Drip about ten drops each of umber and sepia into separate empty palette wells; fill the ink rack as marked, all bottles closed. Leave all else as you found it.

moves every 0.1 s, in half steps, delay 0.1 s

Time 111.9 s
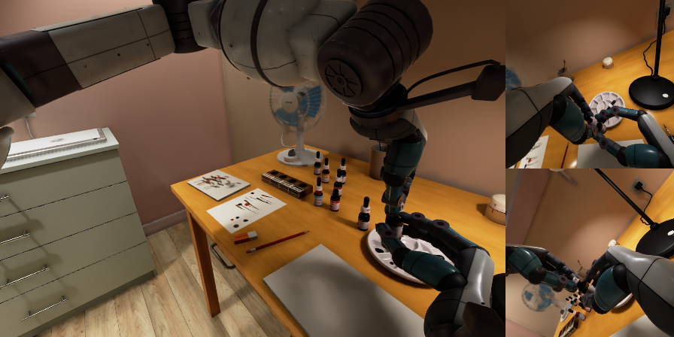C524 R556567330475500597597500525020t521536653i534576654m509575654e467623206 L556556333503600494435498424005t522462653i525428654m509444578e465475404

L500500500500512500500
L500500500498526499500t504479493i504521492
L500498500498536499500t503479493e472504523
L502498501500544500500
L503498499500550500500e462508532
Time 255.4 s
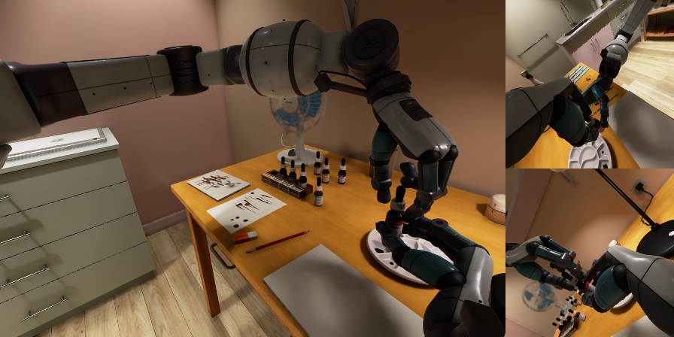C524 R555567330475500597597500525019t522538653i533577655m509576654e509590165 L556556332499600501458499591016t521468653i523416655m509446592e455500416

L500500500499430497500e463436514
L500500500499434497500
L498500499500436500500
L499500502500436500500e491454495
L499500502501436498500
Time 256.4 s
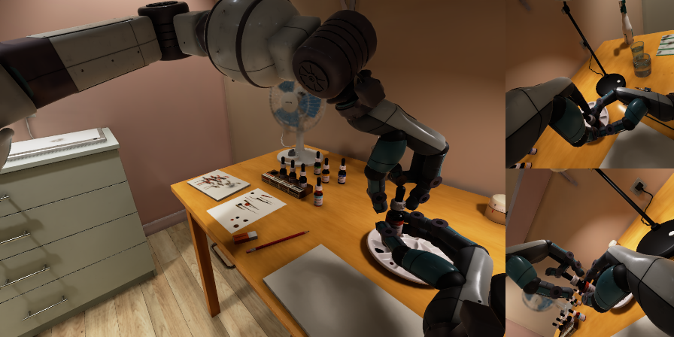C524 R555567330475500597597500525019t522538653i533577655m509576654e509590166 L556556332499600499401499485017t521468653i523416655m508446593e451478415

Rt504534487m499484493 L500500500504400502500e578474431
L501500498504396502500
L501498498505396503500e583484418
L500500500505396503500
L500500500504398505500e569498423
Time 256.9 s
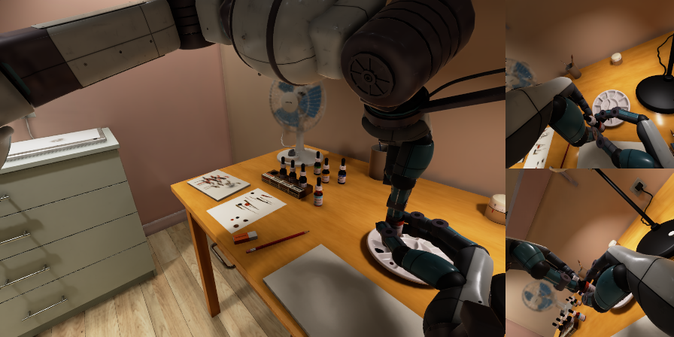C524 R555567330475500597597500525019t522538653i533577655m509576654e508590166 L556555332501600498453498412017t521468653i523416655m508446593e470473399

L498502499504406505500e559482420
L499498497504418505500e543462425
L499498497503440504500e529460438
L500500500501462503500e517468457
L500500500501482503500
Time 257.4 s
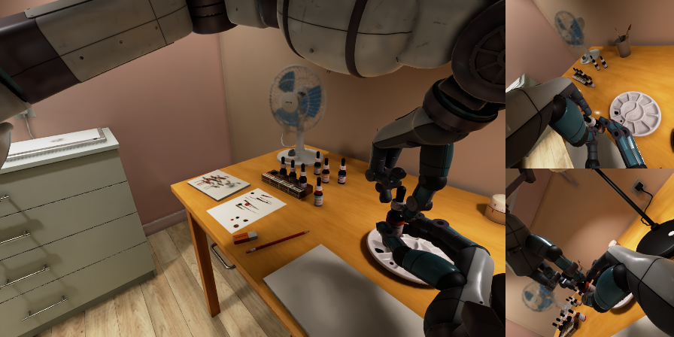C524 R555567330475500597597500525019t522538653i533577655m509576654e508590166 L556556333500600500524499403017t521468653i523416655m508446593e483468381

hold
hold
Li500499500
Rt503534487 L499498502500504500500t500497500i500503500
L499496502500508500500t500495500i500504500
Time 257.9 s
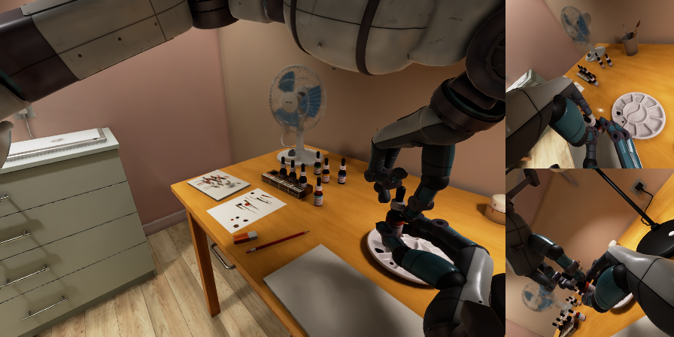C524 R555567330475500597597500525019t522538653i533577655m509576654e508590166 L556556333500600500528500404017t521468653i523416655m508446593e484466378

hold
Lt500496500i501504500
L500500500t500501500i501504500
Li501504500
Li500504500
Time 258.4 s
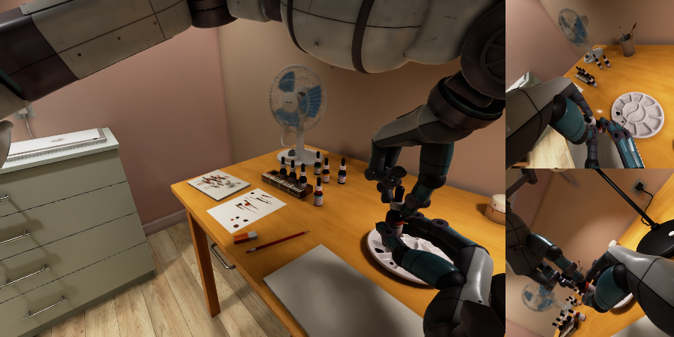C524 R555567330475500597597500525019t521538653i533577655m509576654e508590166 L556555333499600500525500403010t522465653i524422655m508446593e483465379

L500500500500502500500i500504500
L500500500500512500500i500504500
L500500500500526500500i500504500e488488509
L500500500498546499500i501505500
L501500498499564497500t500494499i500504499e468478530
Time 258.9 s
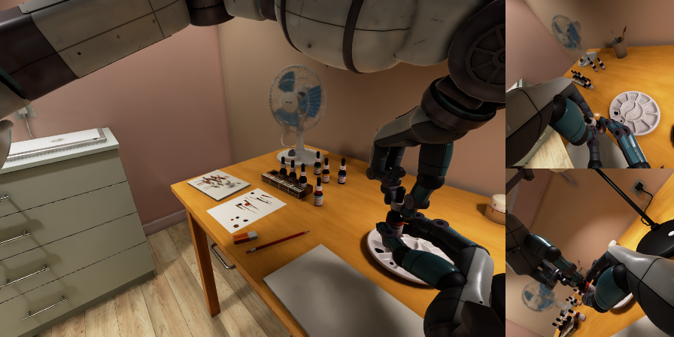C524 R556567330475500597597500525019t521538653i533577655m509576654e508590165 L556555333499600500511500401009t522466653i524427655m508446593e482464380

L500498500499580497500t501486497i502512496m501500497
L499498497499588497500t502477494i504519492m501501496e450510568
L500500500498592499500t502478493i504521491e443534585
L502502501498592499500t502477493i504523491m500500496
L502500501497592496500m500500496e429520577
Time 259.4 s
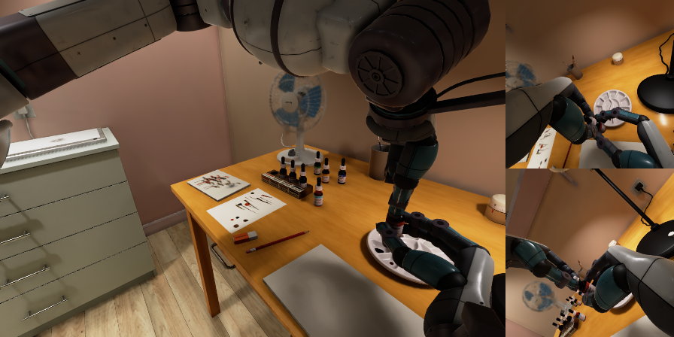C524 R555567330475500597597500525019t521538653i533576655m509576654e508590165 L557555332499600501439500421004t521462653i525428655m509446589e471465394

L501500498496592498500m500500496
L499500497496592498500m500500496e429526568
L500502500496592498500
L501502503496584498500t505478493m500500496e445524547
L502502501496574500500
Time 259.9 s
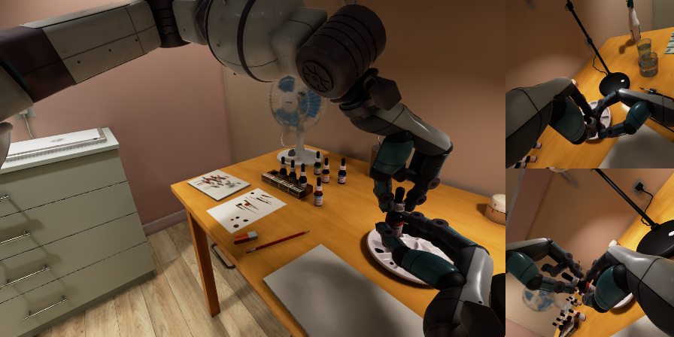C524 R555567330475500597597500525019t521537653i533576654m509576654e508589165 L557556332499600502400500494004t520462653i527429655m509446583e454471411

L501500498496566500500m500499497
L501500498496562500500e482528520
L500500500496560500500
L500500500496560500500t505478493m500499499
Re501500498 L500500500497564501500e508602518
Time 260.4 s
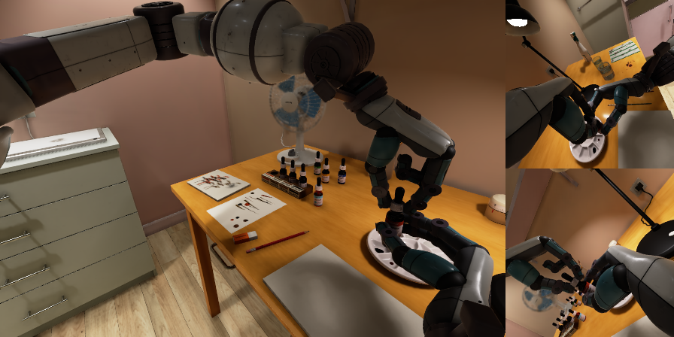C524 R555567330475500597597500525019t520537653i533576654m509576654e508590166 L557556332500600501414500551005t522462653i527428655m509445580e448477417

L501500498499566502500e518624512
L500502500499558502500
L500500500498544499500
L499500497500480500500e492476502
Lt499478493
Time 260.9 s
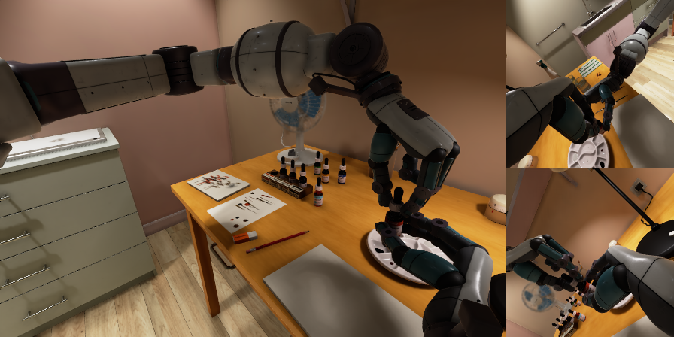C524 R555567330475500597597500525019t520537653i533576654m509576654e508590166 L557556331500600499447501585005t526462653i526428655m509444579e452500419

hold
hold
R502502501
L500500500500504500500
L498498499500510500500
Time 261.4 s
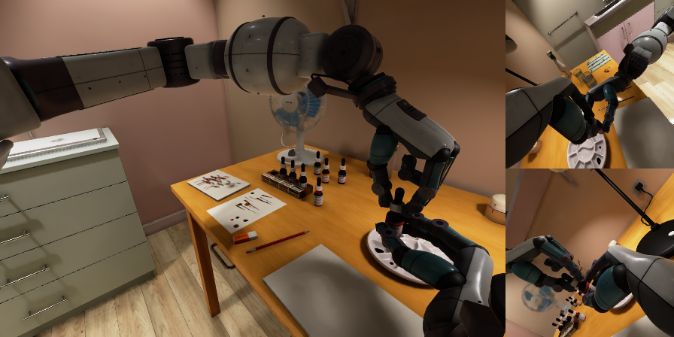C524 R555567330475500597597500525019t520537653i533576654m509576654e508590166 L557556331500600500434500575005t523462653i527428655m509444579e450495420

L500498500500520500500
Ri498486495 L500500500500534500500
L500500500500544500500e525528486
L500500500500550500500
L501498498500546500500
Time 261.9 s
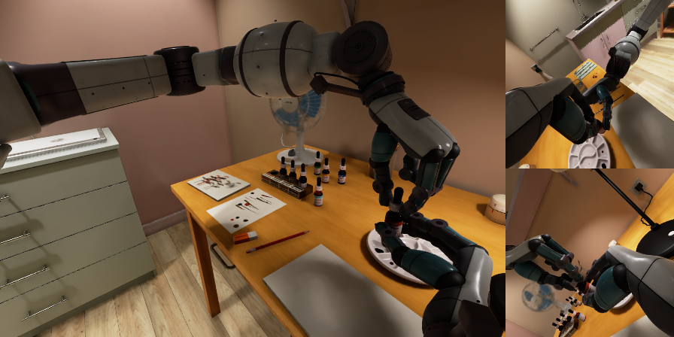C524 R555567330475500597597500525019t520537653i533576654m509576654e508590166 L557556331500600500457500590006t525462653i526428655m509444579e453500418

L499500497502534501500
L500500500502522501500
L500498500502518501500e515500490
L499498502500518500500
L500500500500518500500
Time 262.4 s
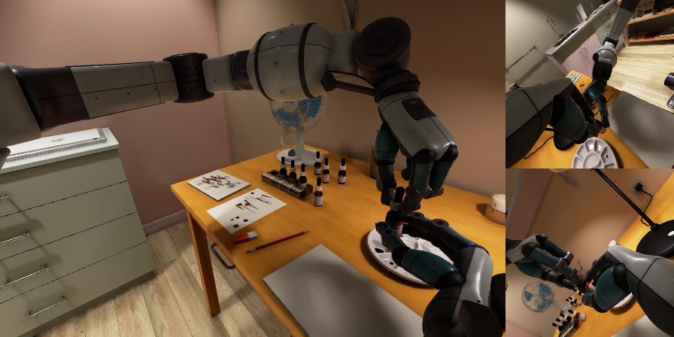C524 R555567330475500597597500525019t521537653i533576654m509576654e508590166 L557556331500600500482500598005t527462653i526428655m509444579e459505414

L500500500502518501500t496478493
L500500500502520501500
L500500500499520502500
L500500500499518502500e516498488
L500500500502518501500
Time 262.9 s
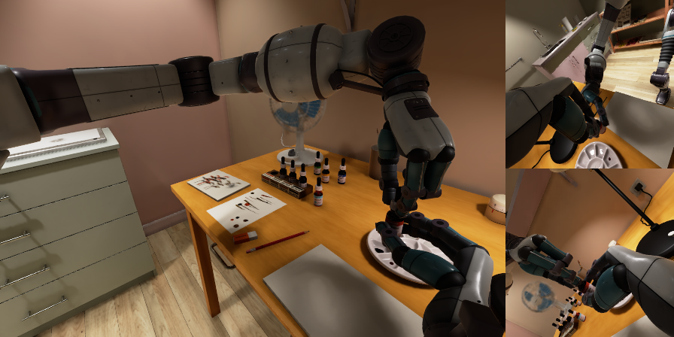C524 R555567330475500597597500525019t521537653i533576654m509576654e508590166 L557556331500600499499501600005t527462653i526428655m509444579e463507412

R500500500500500500500 L500500500500498500500
hold
hold
Lt494479493i502524490
hold
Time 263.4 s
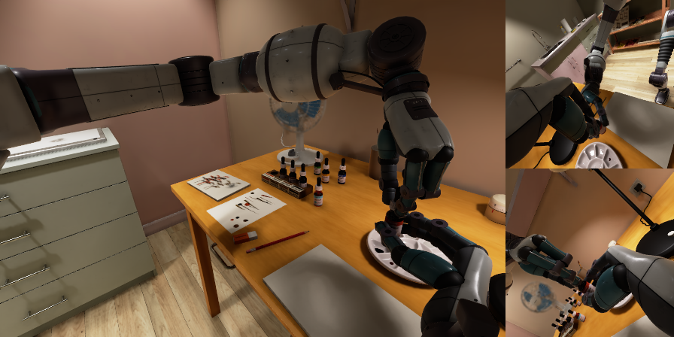C524 R555567331476501597597500524019t521537653i533576654m509576654e508591166 L557556331500600499499501600005t527462653i526428655m509444579e463507411

Rt502527491i499489497m499488495 L500500500500500500500
Rt501509498i500496499m500496499 L500500500500498500500
Rt500499500i500500499m500501500 L500500500500496500500
R500498496i500501500 L500500500500492500500
R502498488t499500500m500501500 L500500500500486500500
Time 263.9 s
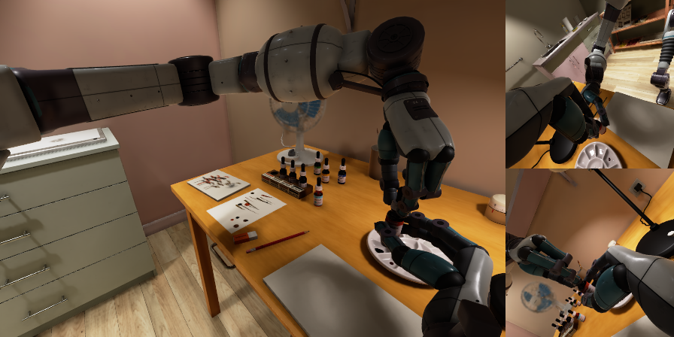C524 R555567330476500597597500524021t522535654i533577654m509576654e508591166 L557556331500600499498501600005t525462653i524428655m509444579e462507412

R504498480t499500499i499500500m500501500 L499500502500480500500
R506498472500498500500t500498500i499501500m500503500 L499500506500476500500t502482495i504521492
R507498465t500494500i500506500m500507500 L495500513500470500500t503489498i502514495m500500499
R508498464t500492500i501510500m500510500 L492500527499464502500t504492498i502511496
R505498473501498498500t500491500i501511500m500511500 L483498552496460503500t505490498i502512496e438486539
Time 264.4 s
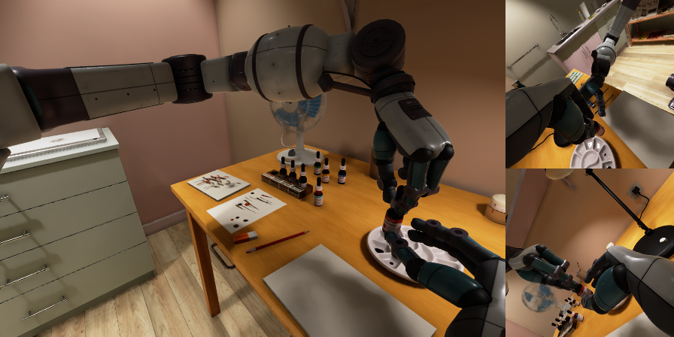C524 R557566323475500597597500525030t521532654i533582655m509582654e508586160 L556556333499600499474500597005t518462653i524429655m509444578e457506415

R501498485i501507500 L476498578495458504500t504486496i502513495e423486545
R501498494t500497500 L469500599493458508500t503483495i502515494e414494546
L464502613491460509500t503481494i503517493e408498544
L462500621491462509500t504479494i504519493e406500540
L462500621491462509500t503486496i502513495e406504536
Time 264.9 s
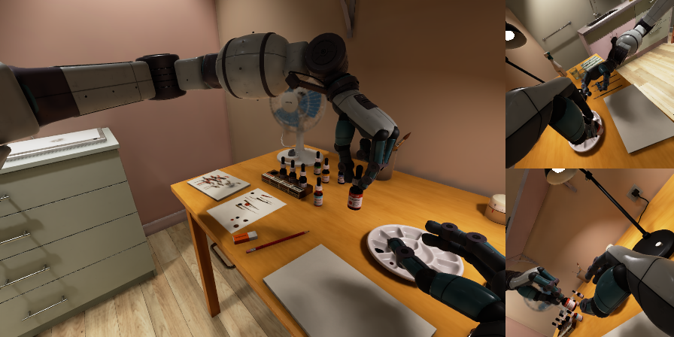C524 R558566320474500597597500526046t521525653i534591655m509591654e507582155 L549556357495600493440503580005t519462653i525430654m509444578e437503427

L461502622492460511500t503490498i500509497e411502529
L461500622492460511500t504490498e417498523
L461498622491462509500t504490498e417496519
L461498622491462509500e419500515
L460500624489460508500e418504513
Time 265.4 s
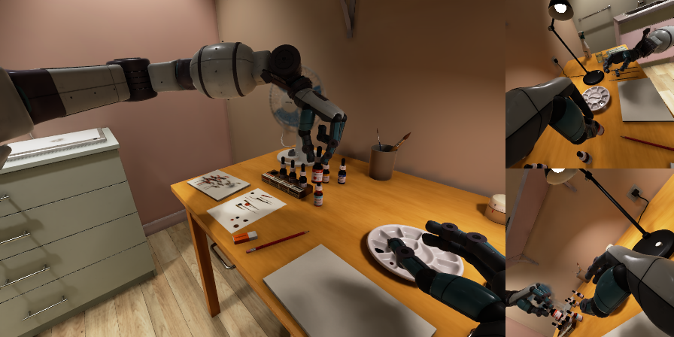C524 R558566320474500597597500526046t521524653i534591655m509591654e507582155 L538556390491598481415502553006t521463653i524429655m509444578e413504434

L459502623490460506500e425504509
L459500623489460503500e428504507
L459500621487462502500e430506503
R500502500 L459504623487462502500e436508502
L459500623488460501500e441504500
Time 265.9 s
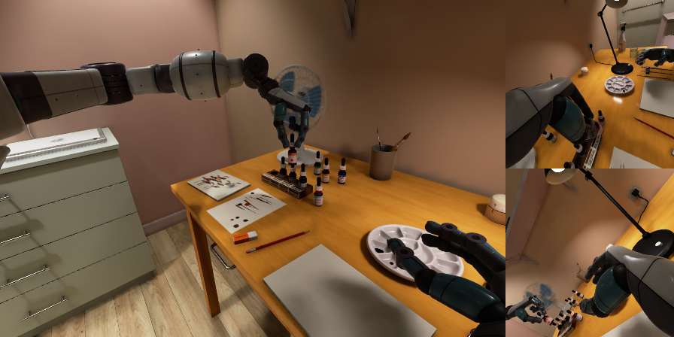C524 R558566320474500597597500526046t521524653i534591655m509591654e507582156 L527556422496594467402503518006t521463653i524429655m509444578e392505437

L458502620487460502500e446504498
L459500619488462501500t502487497i502512496m500500501e454502498
L463514607490466501500t502484496i502514495e467506498
L470526589492470502500t502486496i502513496
L480544562495480502500t502485496i502514495
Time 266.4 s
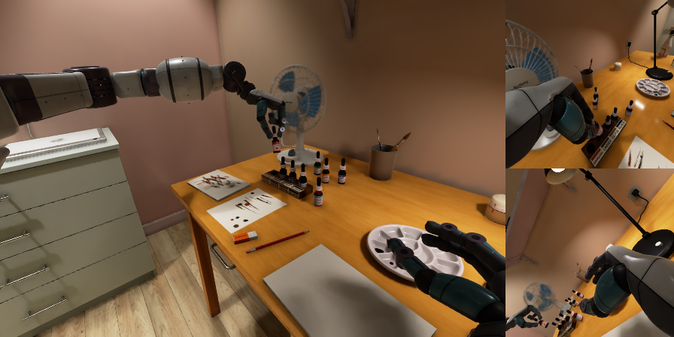C524 R558566320474500597597500526046t521524653i534591655m509591654e507582156 L517558453508590457401501483005t521462653i524429655m509444579e379507436

L486564538497488501500t503483495i503517494
L495568518500494500500t503481494i504519492
L500562504t502487497i502513496m500500499e500516500
L501546498t502491498i501510497
L501528498i500509497
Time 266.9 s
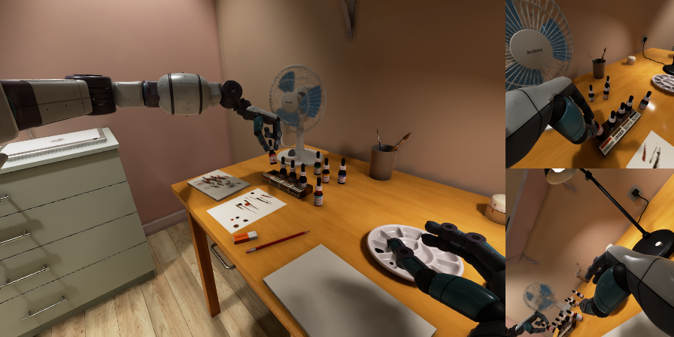C524 R558566320474500597597500526046t521524653i534591655m509591654e507582156 L514574460512589456403500475005t521462653i525429655m509444578e378512436

L500512500
hold
hold
hold
L501504498494500499500i501508497
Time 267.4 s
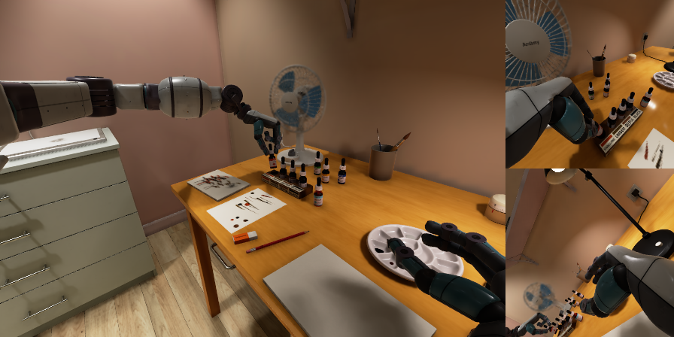C524 R558566320474500597597500526046t521524653i534591655m509591654e507582156 L514576460512589456403500475006t522463653i524429655m509444578e378513436

L501510498488500496500t501492498
L500518500488500496500i501507498
L499520502490498497500t501493498
L498516504i501507498m500500501
L497510505500500500500t501494499i501507498
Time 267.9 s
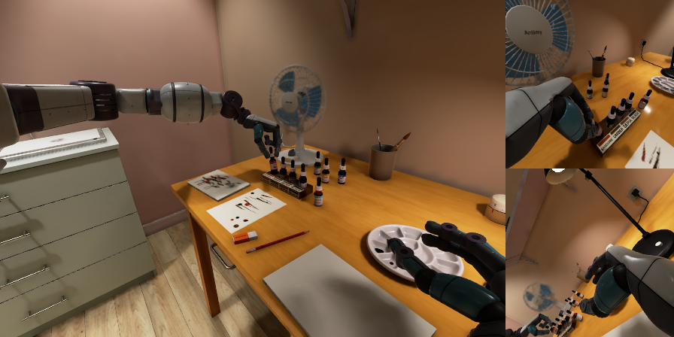C524 R558566320474500597597500526046t521524653i534591655m509591654e507582156 L514580460514585449403500474006t521462653i524428655m509444578e379516436

L500504500510500503500
L502502492518500505500
L505498482526500507500i501506498
L504498475532500508500e487466500
L507498474532500508500e491464500
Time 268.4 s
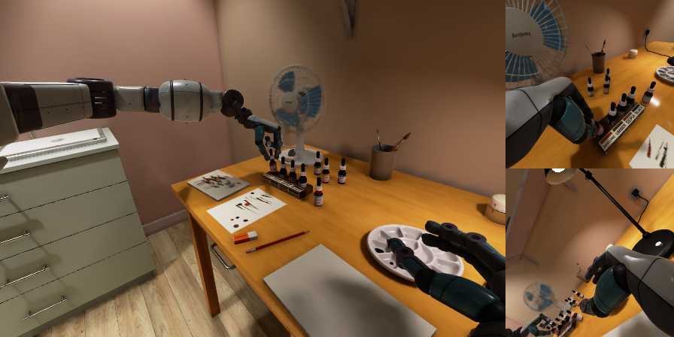C524 R558566320474500597597500526046t521524653i534591655m509591654e507582156 L515581458510592462403500474006t521463653i524428655m509444579e378514436

L506502476530500507500t502492498i501507498
L505510478527500508500t502491497i501509497
L504510480526500507500t502492498i501507498
L505508482519500506500t501491498i501509498
L503506486514500503500t501494499i501506499
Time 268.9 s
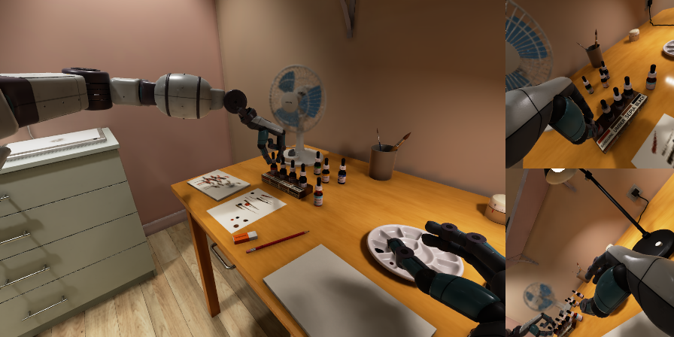C524 R558566320474500597597500526046t521524653i534591655m509591654e507582156 L516583453504599487403501475006t522463653i524428655m509444579e377508436

Li501506498
hold
hold
Lm500500501
hold
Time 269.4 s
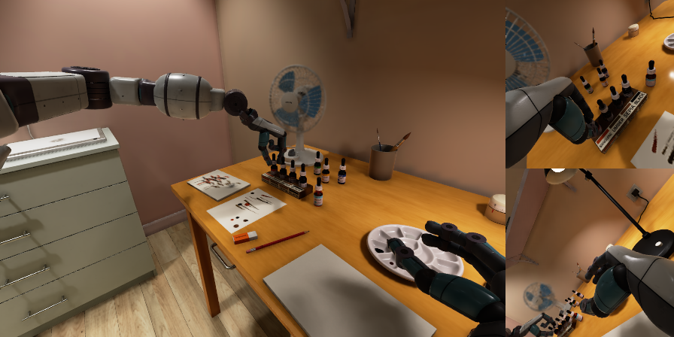C524 R558566320474500597597500526046t521524653i534591655m509591654e507582156 L516583452503600492403501475006t522463653i524428655m509444579e377507436

Lt501495499i501504499
L500500500500496500500t500498500i500502500m500500499
L500500500500492500500t500501500i500499500m500500499
hold
Lt500501500
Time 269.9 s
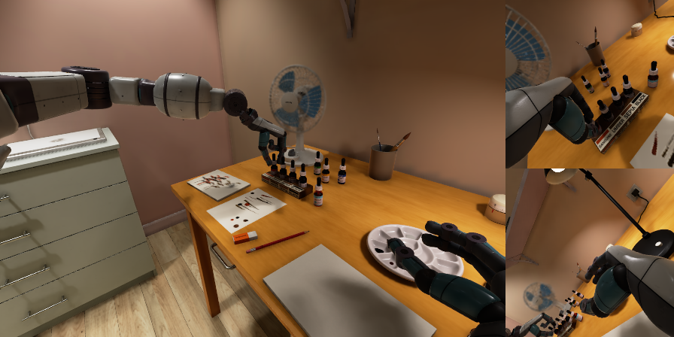C524 R558566320474500597597500526046t521524653i534591655m509591654e507582156 L516583452504600492404501472008t522464654i524427655m509444579e377507436

Lt500501500i500499500
Lt500503500i499497500
L500494500t500507500i498490500m500501503
L500486500500498500500i499490500m500500505
L498472499t500503500m500501510
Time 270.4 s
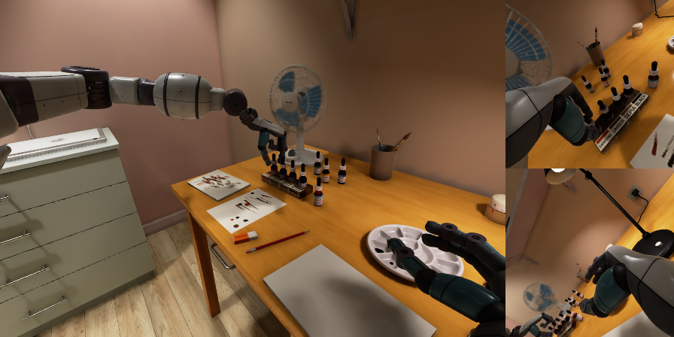C524 R558566320474500597597500526046t521524653i534591655m509591654e507582156 L516582452504600492404501471015t522469654i523421655m509445580e377507436

L495462497498496499500t500498500i500499500e489484499
L482456495492488498500t500500499i500498500m499499505e472484496
L466454491487478495500t500504500i499495500m499500503e454488493
L449454486479464489500t500509500i499491500m500500503
L431458481473452483500t500507500m500500502
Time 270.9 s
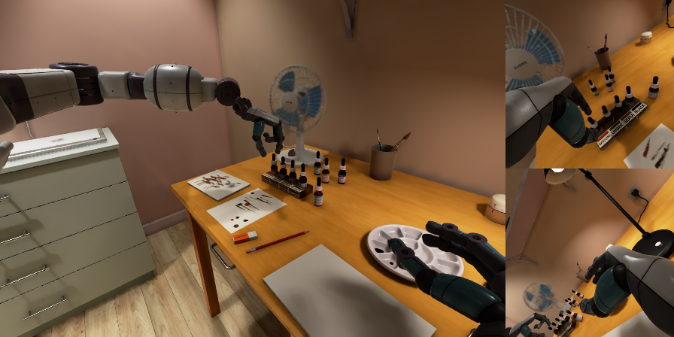C524 R558566320474500597597500526046t521524653i534591655m509591654e507582156 L511571451508599486409502459022t522472653i523413655m508445590e371504435

L418464476470444479500i499495500m500500502
L417464473471442478500
L423470474474446477500
L432480475477452479500
L445494479483462482500m500500501
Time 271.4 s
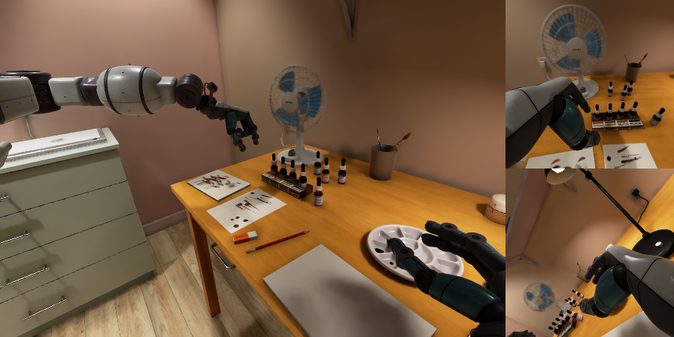C524 R558566320474500597597500526046t521524653i534591655m509591654e507582156 L492562444539588474441502420030t522477653i522407655m508445592e341507427

L460504485487470486500
L477510492491482491500
L490514497
hold
L502504501499500502500
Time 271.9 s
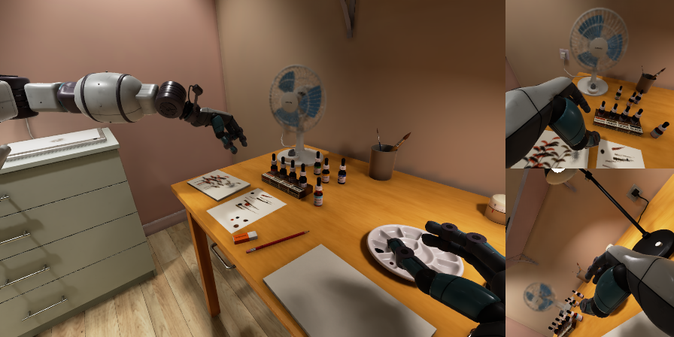C524 R558566320474500597597500526046t521524653i534591655m509591654e507582156 L485563441552582475457500410031t521477653i522407655m508445593e329508420

hold
hold
hold
hold
hold
